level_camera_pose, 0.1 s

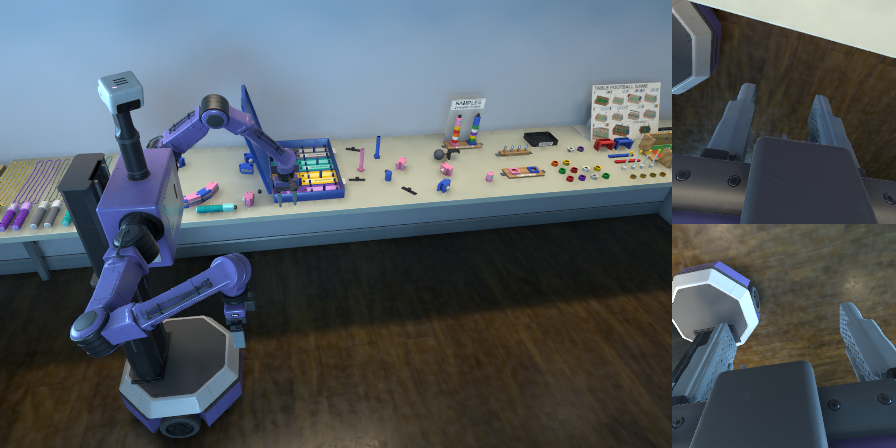R -226 984 763, 0 100 0, 14 0 -99, 94. L -171 1139 1522, 1 100 0, 97 -1 23, 49. Base. Camera 1234, 2 63 77, 100 -3 0
R443746441500600500514500401094 L457785631501600500597499523049 B500500500

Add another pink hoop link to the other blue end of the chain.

R444746441 L457785631501600500597500523049 B550500501
